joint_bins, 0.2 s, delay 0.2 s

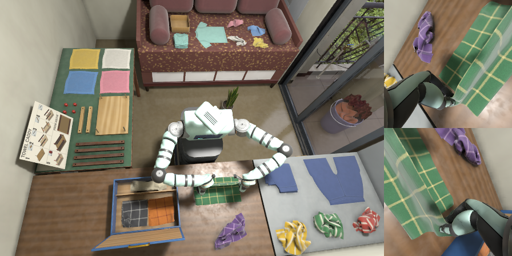R joints 97 46 -77 112 119 -115 113, 437 -82 104, -48 -26 -84, 86 7 -51, 0, tips 13 33 105, 17 39 104, 3 40 106. L joints 106 74 -98 120 113 -84 84, 438 217 100, -52 14 -84, -84 7 53, 0, tips 9 -33 105, 16 -40 105, 3 -40 106. Torso joints 164. Base. Camera 714 -291 1580, -44 13 -89, 10 99 9

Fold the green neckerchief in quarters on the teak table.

123 124 128 118 115 130 119 0 128 128 128 128 128 128 128 128 128 122 122 129 118 118 134 124 0 128 128 128 128 128 128 128 128 128 128 128 128 128
